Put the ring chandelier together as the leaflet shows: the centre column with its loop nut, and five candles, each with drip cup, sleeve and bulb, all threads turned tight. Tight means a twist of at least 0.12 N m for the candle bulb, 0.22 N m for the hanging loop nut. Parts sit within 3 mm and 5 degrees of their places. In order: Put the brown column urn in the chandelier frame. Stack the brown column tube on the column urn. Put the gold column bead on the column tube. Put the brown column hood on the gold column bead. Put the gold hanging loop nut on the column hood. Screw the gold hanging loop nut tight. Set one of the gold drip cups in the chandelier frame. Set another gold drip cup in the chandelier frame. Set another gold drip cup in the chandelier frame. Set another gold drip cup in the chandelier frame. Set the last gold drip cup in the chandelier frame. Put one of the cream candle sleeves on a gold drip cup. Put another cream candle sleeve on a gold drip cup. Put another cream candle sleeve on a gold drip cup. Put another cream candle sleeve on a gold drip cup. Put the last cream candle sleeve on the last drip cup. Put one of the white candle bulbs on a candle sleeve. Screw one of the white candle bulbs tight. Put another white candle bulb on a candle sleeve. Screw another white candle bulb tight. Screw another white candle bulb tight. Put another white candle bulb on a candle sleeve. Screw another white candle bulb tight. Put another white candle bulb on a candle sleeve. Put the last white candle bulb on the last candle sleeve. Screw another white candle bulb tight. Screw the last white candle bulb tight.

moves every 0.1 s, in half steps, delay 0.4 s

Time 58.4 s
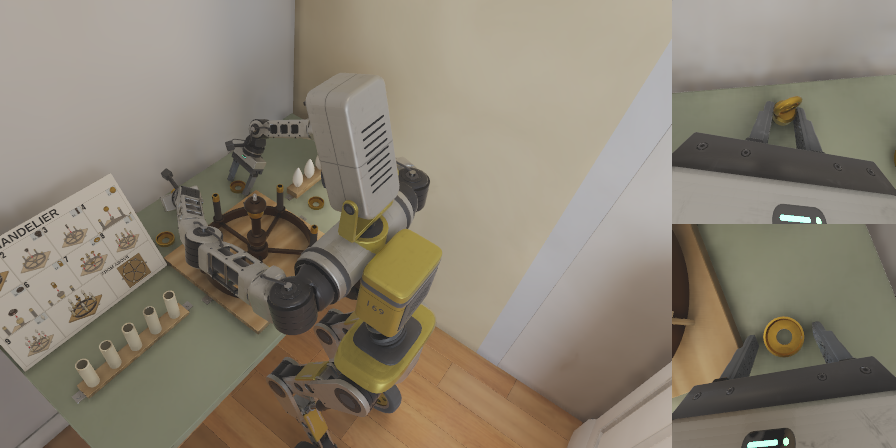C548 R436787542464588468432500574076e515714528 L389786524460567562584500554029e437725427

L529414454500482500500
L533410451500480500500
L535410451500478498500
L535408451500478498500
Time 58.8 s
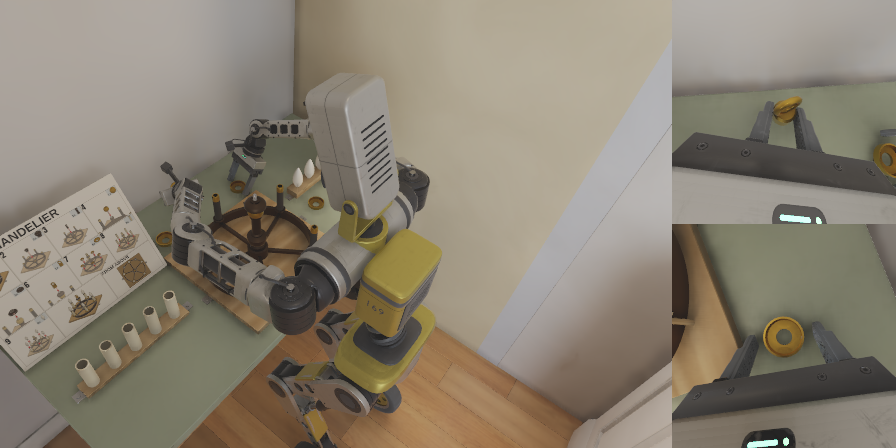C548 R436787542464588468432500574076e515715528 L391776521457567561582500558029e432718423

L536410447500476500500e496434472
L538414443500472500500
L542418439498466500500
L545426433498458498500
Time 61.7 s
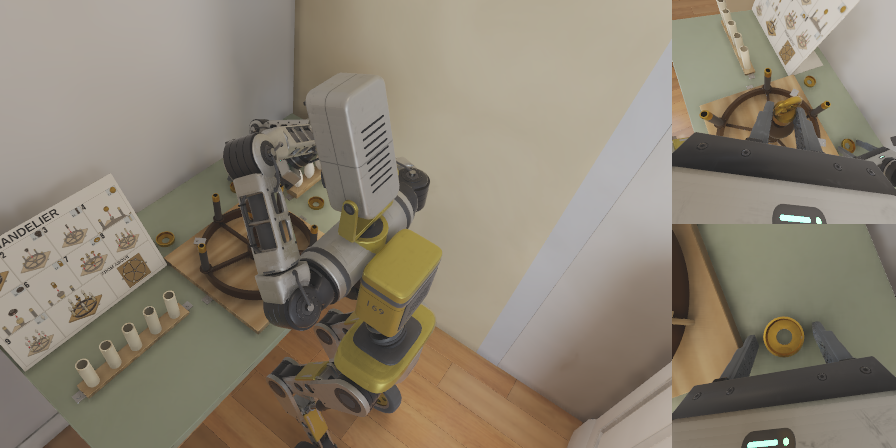C548 R436787542464588468432500574076e515714528 L460721471429567478470500595029e468655426

L500512500
L500508500
hold
hold
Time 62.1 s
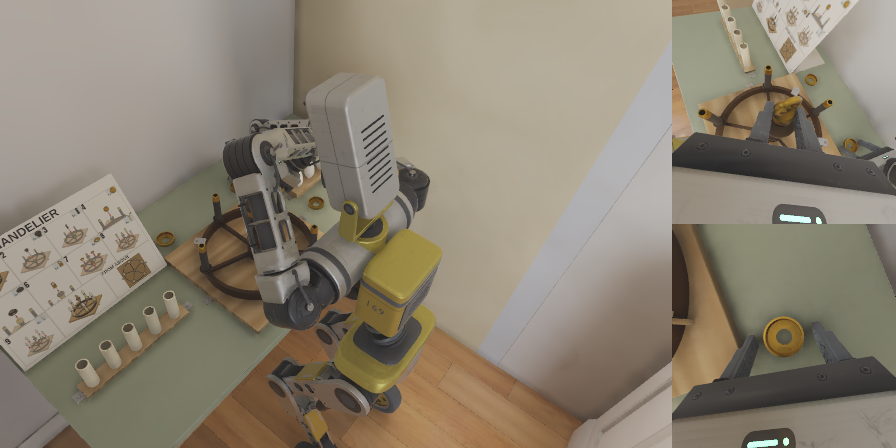C548 R436787542464588468432500574076e515714528 L460724471430567477470500595029e467655427

L500506500500498498518
hold
L500504500500500500500
hold
L508486503
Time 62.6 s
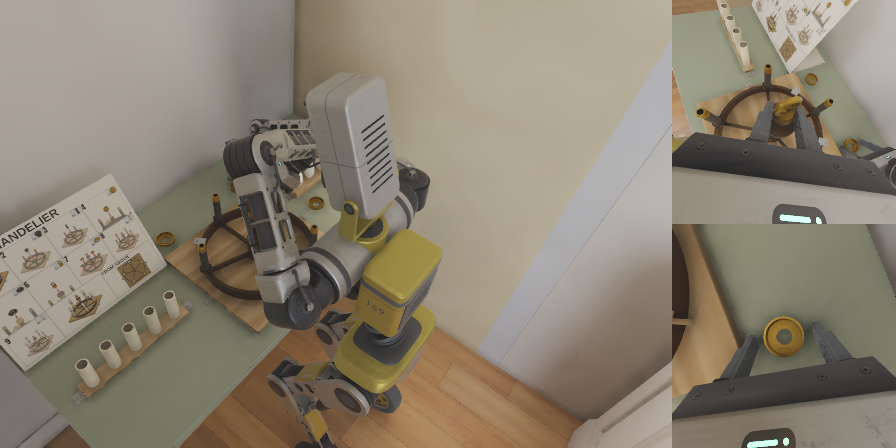C548 R436787542464588468432500574076e515714528 L460725471429567478470500595029e467656427

L521464507
L525446508502506494500
L516440505505518484500
L504444500506528477500
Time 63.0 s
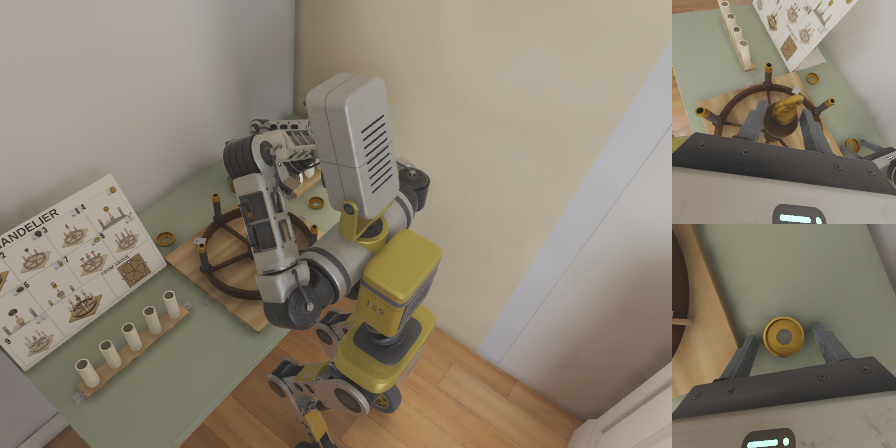C548 R436787542464588468432500574076e515714528 L460726471430568477469500595047e467656427

L496452496506532473500
L492462497504534472500
L494472496500534470500
L498484496498532470500
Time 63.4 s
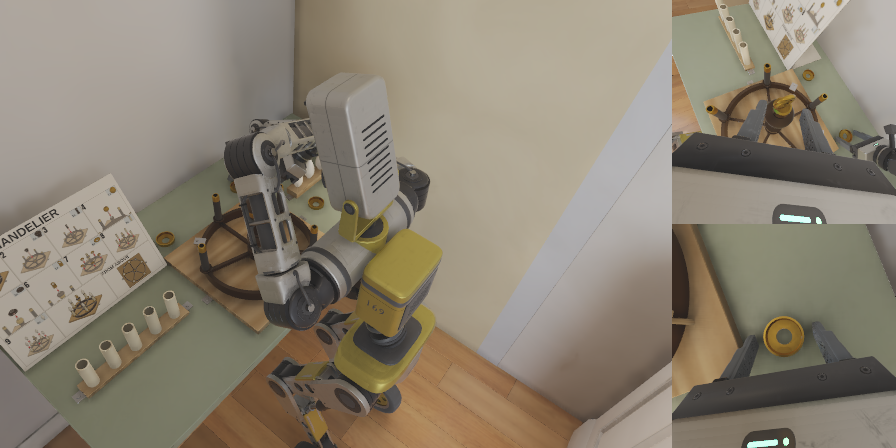C548 R436787542464588468432500574076e515714528 L464715473433572483475500597047e467652423

L500494494498532470500
L502502494496534470500
L502508494494534472500
L500512498492532473500
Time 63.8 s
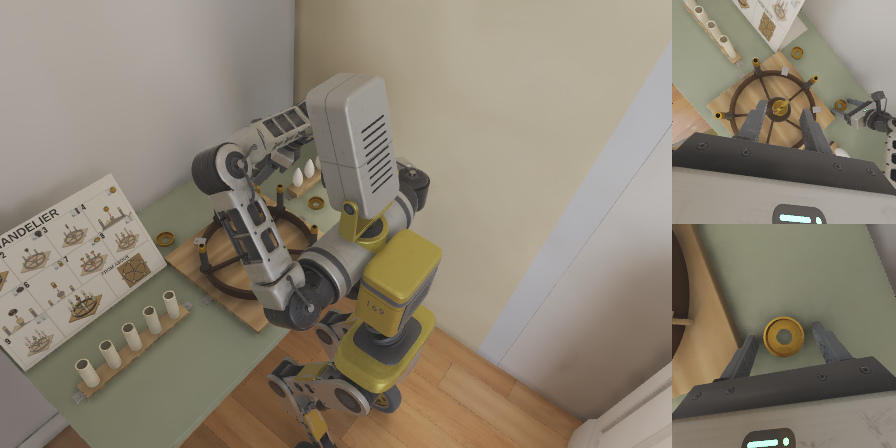C548 R436787542464588468432500574076e515714528 L463707472448585501501500600047e455650410

L496512500490532473500
L492512503488532473500
L490510505486534473500
L492522507486530477500
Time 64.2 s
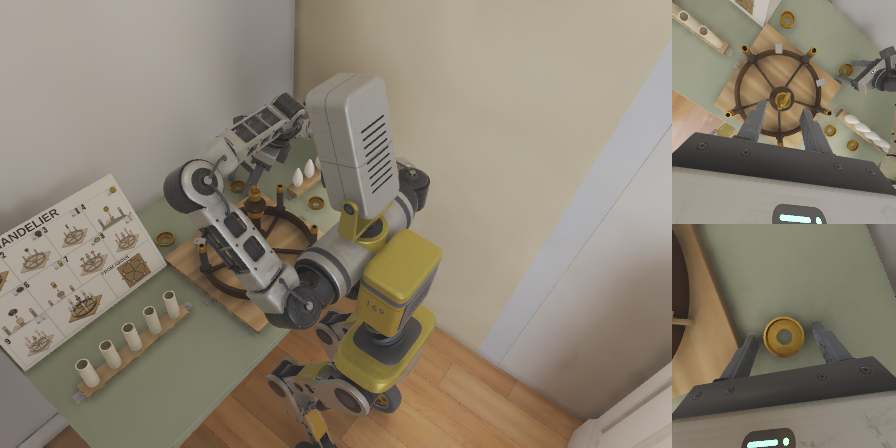C548 R436787542464588468432500574076e515714528 L464707471469595509527500596047e444655404

L494544504491520485500
L496552502495512492500
L498544500
L500530500
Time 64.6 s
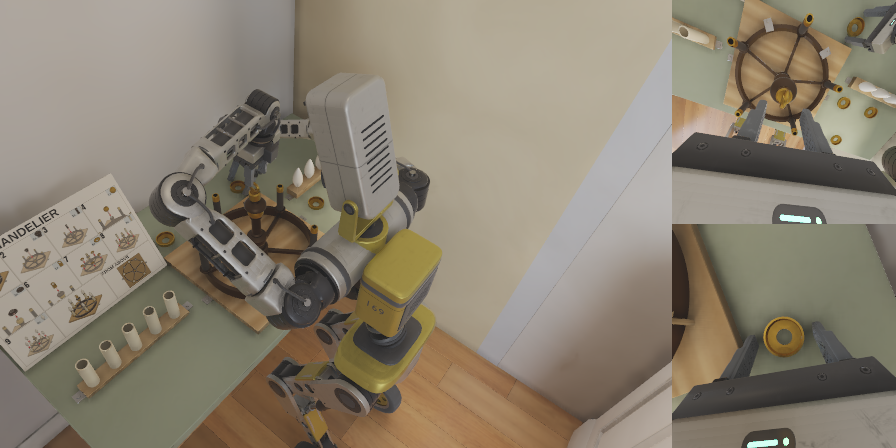C548 R436787542464588468432500574076e515714528 L462709471492600505550500587047e436664404

L500516500
hold
hold
L500500500
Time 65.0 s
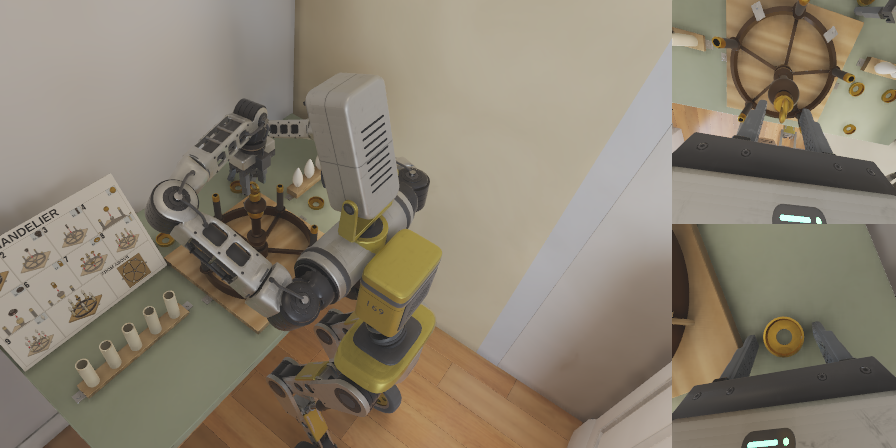C548 R436787542464588468432500574076e515714528 L461719472500600501559500581047e432670406

hold
hold
L500500500498500498460
L500500500498500498460
L500500500500500500460
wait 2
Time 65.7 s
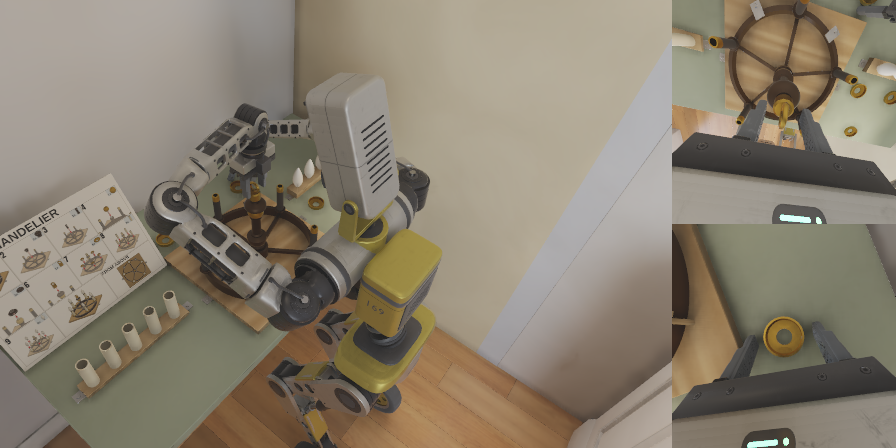C548 R436787542464588468432500574076e515714528 L461721472499600501559500581047e432671406

hold
L500500500500524500500
L500500500500568500500
L500500500500598500500
L500500498500606500500
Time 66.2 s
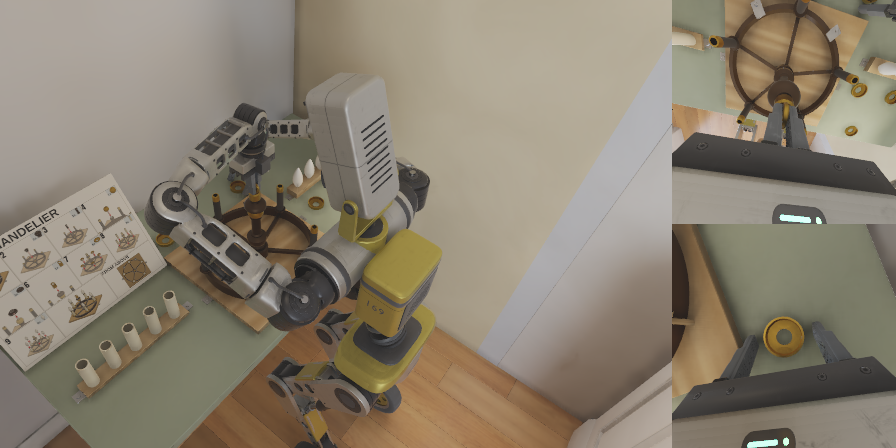C548 R436787542464588468432500574076e515714528 L461721472500600500559500581007e432671406

L500500498500608500500e492518505
L500500498500608500500
L498500498500608500500
L498500498500608500500
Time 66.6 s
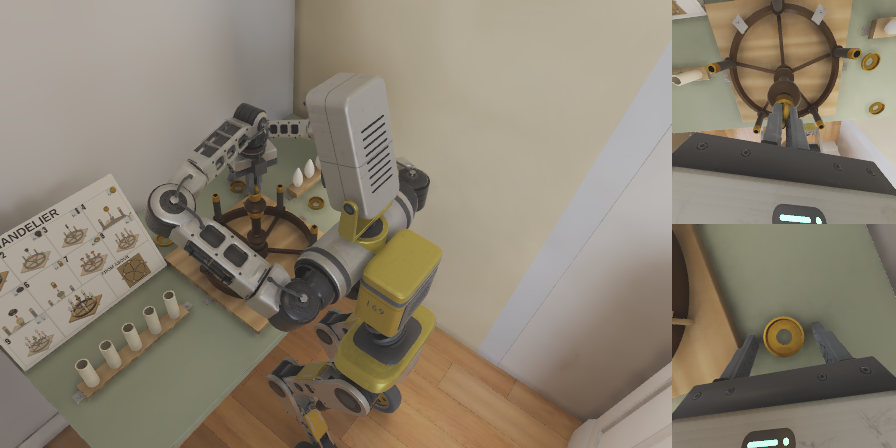C548 R436787542464588468432500574076e515714528 L461721472500600500588500548007e431675407

L498500498500608500500
L498500500500608500500e500500498
L498500500500608500500
L498500500500608500500e500498498
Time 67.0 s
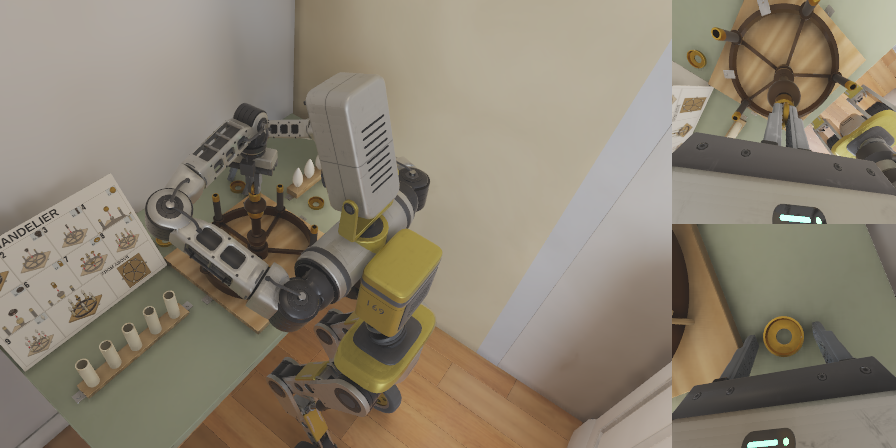C548 R436787542464588468432500574076e515714528 L461721472500600500595500468007e429679409

L498500500500608500500e500494496
L498500500500606500500
L498500500500608500500e500500498
L498500500500608500500e502496498
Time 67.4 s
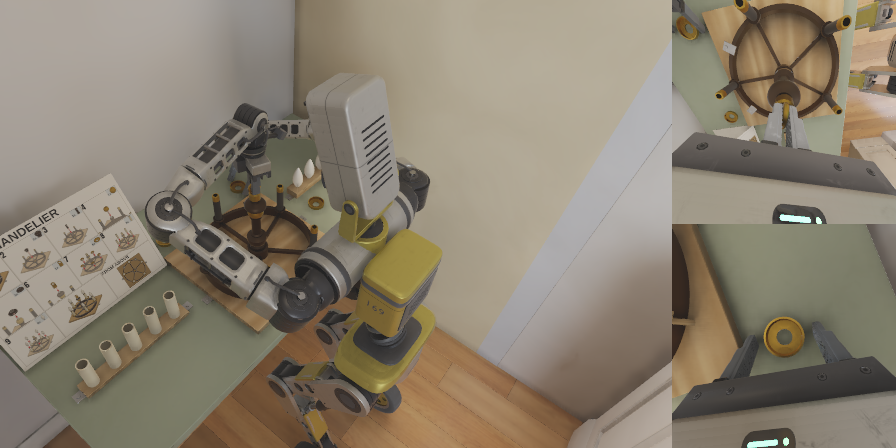C548 R436787542464588468432500573076e515715528 L461721472500600500541500409007e428682409

L498500500500608500500
L498500502500608500500e500498500
L498500502500608500500
L498502502500608500500e498508504
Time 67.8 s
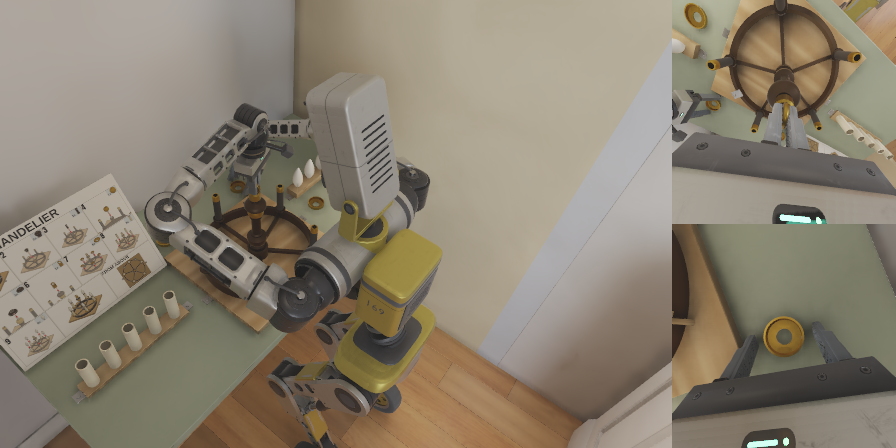C548 R436787542464588468432500573076e515714528 L461721472500600500461500408007e428681409

L498502502500608500500
L498502502500608500500
L498502502500582500500e497528512
L498502502500538500500
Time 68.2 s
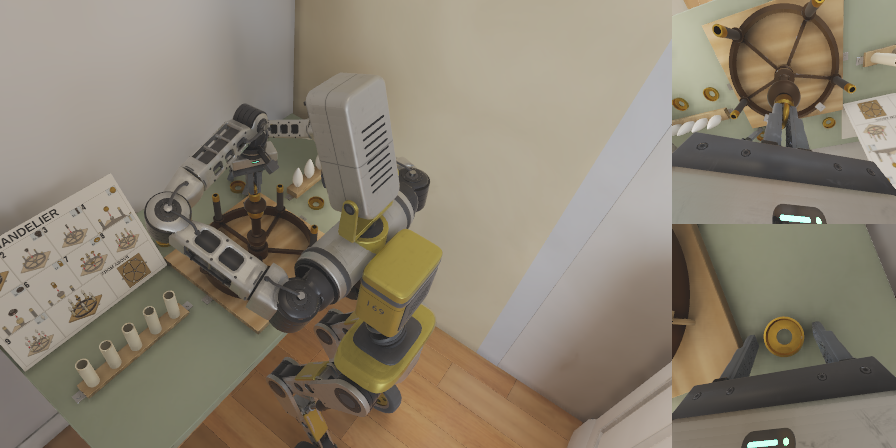C548 R436787542464588468432499574076e515714528 L461721471500600500406500466007e428682409

hold
hold
hold
L498502502500500500537
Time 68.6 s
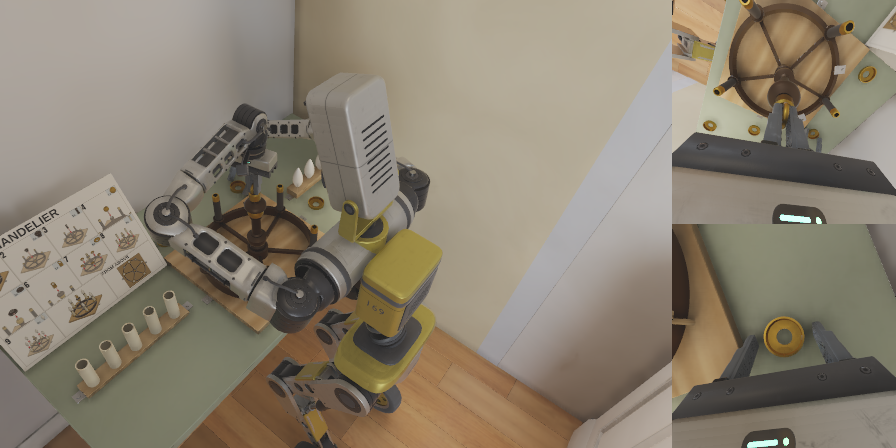C548 R436787542464588468432500574076e515714528 L461721471500600500408500539007e427687411

hold
hold
hold
L502500500500474500500
L502500500500430500500e505472492
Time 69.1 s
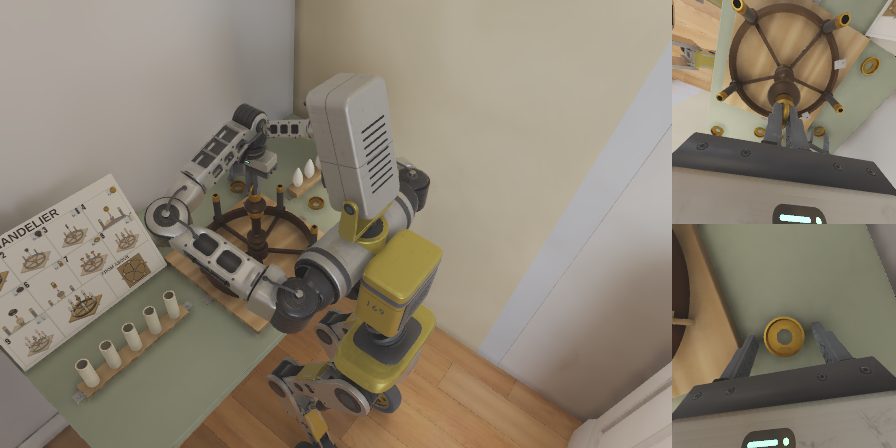C548 R436787542464588468432500574076e515714528 L461721472500600500410500544019e427687411

L500500500500400500500e507458485
L500498498500392500500
L500498500500392500500
L500500500500390500500e507476491
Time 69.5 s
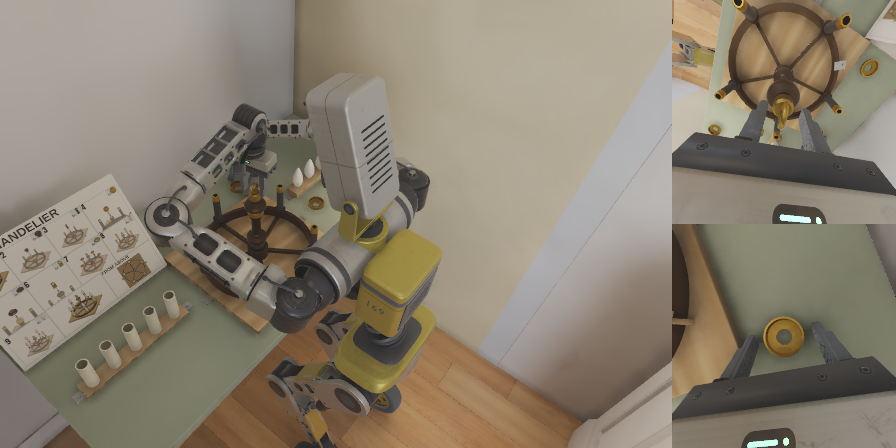C548 R436787542464588468432500574076e515714528 L461721472500600500407500536044e427687411

L500500500500390500500
L500500500500390500500
L500500500500390498500
L500500500500390500500e511472489
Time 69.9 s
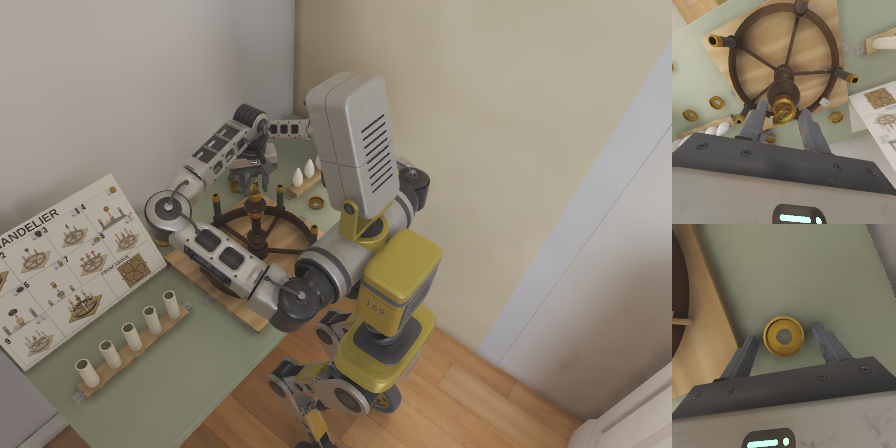C548 R436787542464588468432500574076e515714528 L461721472500600500409500459044e429680409

L500500500500390500500
L502498500500392500500
L500500500500392500500
L500500500500390500500
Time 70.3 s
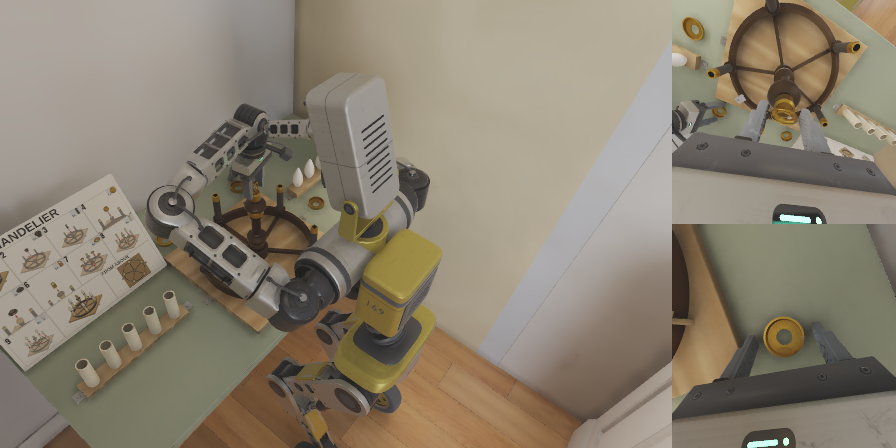C548 R436787542464588468432500573076e515714528 L461721472500600500469500405044e430675407

L500500500500390500500
L500500500500392500500
L500500500500392500500
L500500500500390500500
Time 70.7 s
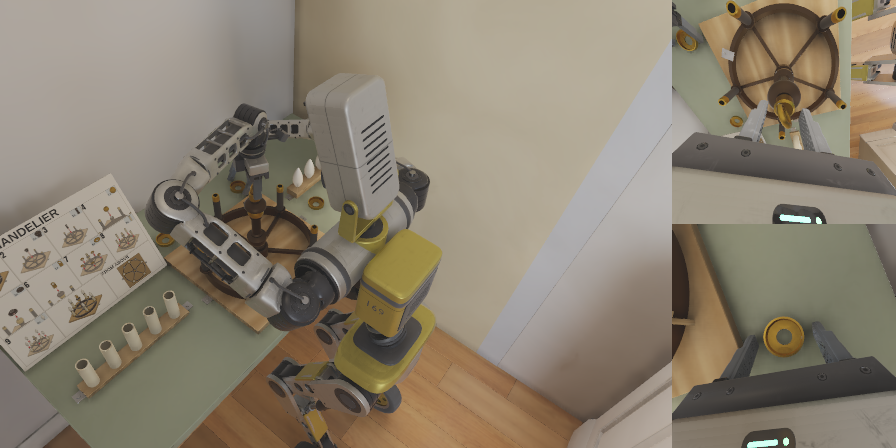C548 R436787542464588468432500574076e515714528 L461721472500600500550500413044e433670405

L500500500500390502500e524466494
L500500500500390502500
L500498500500390500500
L500500500500392500500
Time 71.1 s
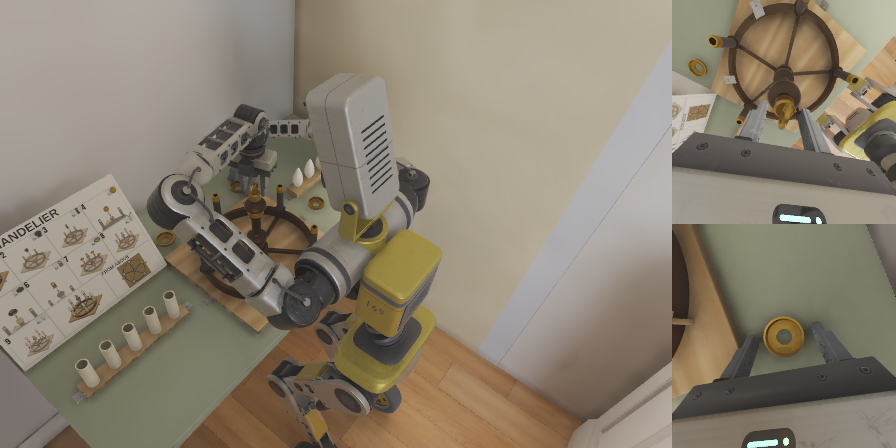C548 R436787542464588468432500574076e515714528 L461721472501600500598499479044e436665404

L500500500500392500500e534468496
L500500500500390500500
L500498500500390500500
L500500500500390500500
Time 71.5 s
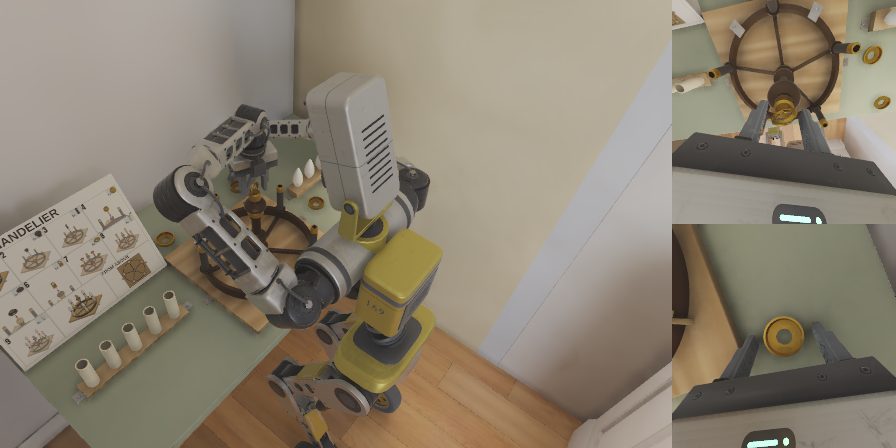C548 R436787542464588468432500574076e515714528 L461721472500600500581500559044e441658403

L500500500500392500500
L500500500500392500500
L500500500500390500500
L500500500500390500500
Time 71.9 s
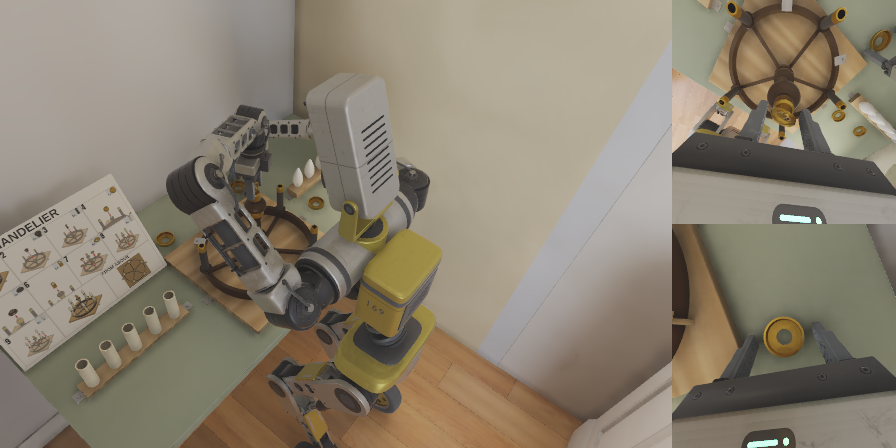C548 R436787542464588468432500573076e515714528 L461721472500600500510500600044e448651402

L500500500500416500500
L500500500500462500500
hold
L500500500500500500500
